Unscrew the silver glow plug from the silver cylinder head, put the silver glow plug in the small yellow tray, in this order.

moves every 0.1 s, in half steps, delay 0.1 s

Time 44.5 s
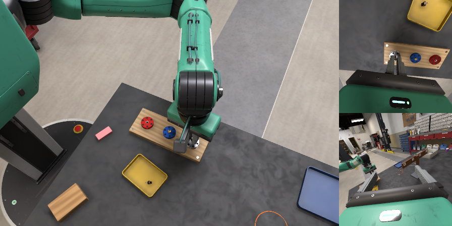C561 R473604225586510550550506413111e358662207 L509665325500600499418501557008e509631416

L484480492494590495500
L479484489495594493500
L479484489494594490500
L477488488495594488500
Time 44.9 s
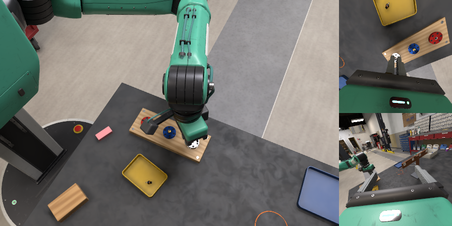C561 R473604225586510550550506413111e358662207 L506661323503600495471506595007e510628416

L477490488493594487500e501492503
L477492488493594483500e501488507
L477492488494594481500
L475494488495594479500
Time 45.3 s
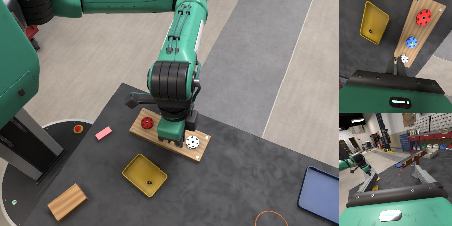C561 R473604225586510550550506413111e358662207 L500659320507599485550510586007e510626418

L475496488495594475500
L477496488494592472500
L475496488495592470500
L476498486498590468500e502490505
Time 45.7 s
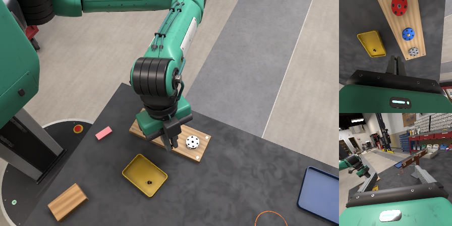C561 R473604225586510550550506413111e358662207 L496659317511596476592500540007e510625419

L478498487500588464500
L477498488499588462500
L475500488500588460500
L475502488503588459500
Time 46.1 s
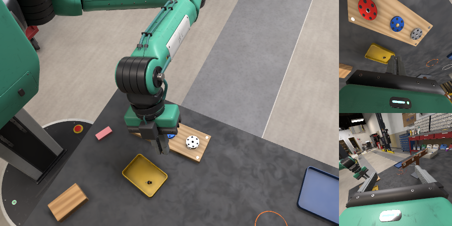C561 R473604225586510550550506413111e358662207 L491659314516593465593475475007e510623420

L475504488504586457500
L478504487505584453500
L476504486506584452500e504484496
L475506488509582451500
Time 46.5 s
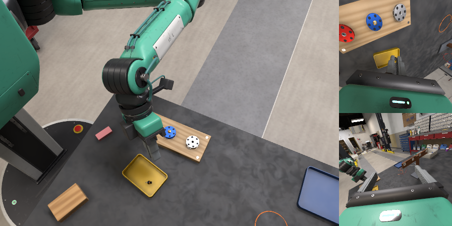C561 R473604225586510550550506413111e358662207 L486659311520588456546452425007e510622420

L477506488509580451500
L479508489511576452500
L480508490511572452500
L482510491512568453500
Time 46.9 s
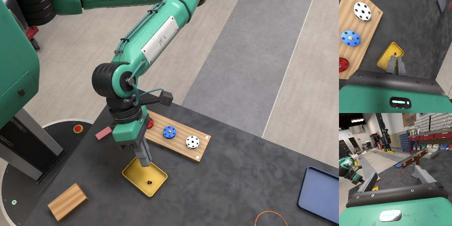C561 R473604225586510550550506413111e358662207 L481661308522583449477454415007e511619419

L484512492513562455500
L486512493512554462500
L488512496512548468500
L494510499512540472500
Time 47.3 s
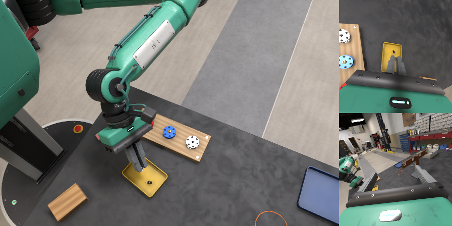C561 R473604225586510550550506413111e358662207 L477664306524580445428477435007e512617415

L496508500509532478500
L496506500506526483500
L497504501506518487500
L499502502504510493500
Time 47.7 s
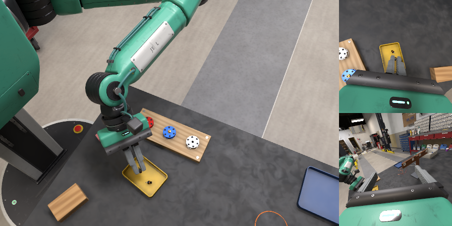C561 R473604225586510550550506413111e358662207 L476667306524580445410497457007e513614414

L497502501502506496500
L497500501
hold
hold
